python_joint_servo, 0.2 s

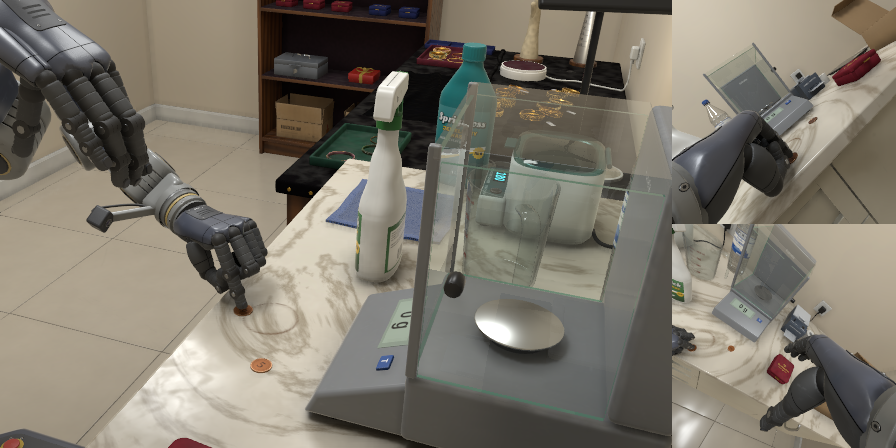R joints -24 69 34 98 -34 -116 -29, 535 -213 270, 0 0 -100, 100 0 0, 96, tips 15 -12 123, 21 106 124, 4 106 125, -13 107 122, -28 104 102. L joints 31 22 -70 85 -17 -21 39, 586 -14 15, 57 -27 -78, -70 33 -63, 0, tips 21 -44 80, 18 -48 125, 6 -44 75, -10 -40 66, -22 -38 59. Torso joints 627. Camera 914 -673 488, -27 85 -45, 95 32 4
right.servo_j([-0.412, 1.199, 0.590, 1.717, -0.591, -2.017, -0.508])
right.gripper.move(0.096)
right.move_thumb(0.015, -0.012, 0.123)
right.move_index(0.021, 0.106, 0.124)
right.move_middle(0.004, 0.106, 0.125)
right.move_ring(-0.013, 0.107, 0.122)
right.move_little(-0.028, 0.104, 0.102)
left.servo_j([0.550, 0.388, -1.223, 1.486, -0.296, -0.370, 0.683])
left.gripper.move(0.000)
left.move_thumb(0.021, -0.044, 0.080)
left.move_index(0.018, -0.048, 0.125)
left.move_middle(0.006, -0.044, 0.075)
left.move_ring(-0.010, -0.040, 0.066)
left.move_little(-0.022, -0.038, 0.059)
torso.move(0.627)

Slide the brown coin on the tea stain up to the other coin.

right.servo_j([-0.412, 1.198, 0.590, 1.716, -0.591, -2.016, -0.508])
left.servo_j([0.543, 0.374, -1.209, 1.463, -0.317, -0.344, 0.689])
left.move_index(0.017, -0.048, 0.124)
left.move_little(-0.022, -0.038, 0.060)
